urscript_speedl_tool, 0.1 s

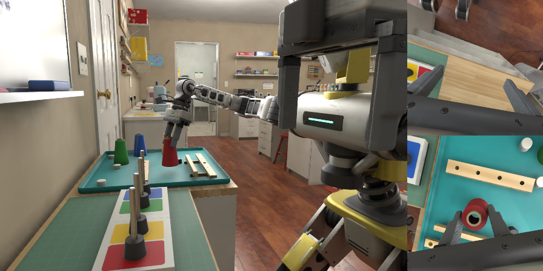R -122 190 907, -28 94 -22, -61 0 79, 44. L 122 36 257, 0 100 0, 31 0 -95, 110. Base. Camera 304, 0 18 98, 100 0 0

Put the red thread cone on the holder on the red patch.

speedl(in_tool([0.167, -0.161, -0.066, 0.04, 0.00, -0.11]), a=5) # right
rq_move(172) # right
speedl(in_tool([0.000, 0.000, 0.000, 0.00, 0.00, 0.00]), a=5) # left
rq_move(0) # left
set_base([0.000, 0.000, 0.00])
